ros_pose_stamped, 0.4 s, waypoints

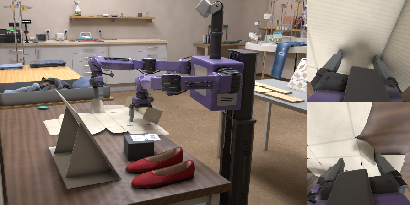R 649 -275 899, -4 23 -97, 17 -96 -23, 94. L 439 -77 817, 7 1 -100, -98 -18 -7, 93. Base. Camera 810 1801 1379, -22 -95 -24, -97 23 2
right_pose: {position: {x: 0.6486, y: -0.2747, z: 0.8990}, orientation: {x: -0.989, y: -0.088, z: 0.009, w: 0.117}}
right_gripper: {position: 0.0940}
left_pose: {position: {x: 0.4389, y: -0.0769, z: 0.8166}, orientation: {x: -0.768, y: 0.640, z: -0.025, w: 0.025}}
left_gripper: {position: 0.0934}
base: {forward: 0.0000, left: 0.0000, turn_left: 0.000}

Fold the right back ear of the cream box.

right_pose: {position: {x: 0.6335, y: -0.1866, z: 0.8906}, orientation: {x: -0.995, y: -0.092, z: 0.004, w: 0.036}}
right_gripper: {position: 0.0800}
left_pose: {position: {x: 0.4414, y: -0.0768, z: 0.8033}, orientation: {x: -0.768, y: 0.640, z: 0.000, w: -0.002}}
left_gripper: {position: 0.0940}
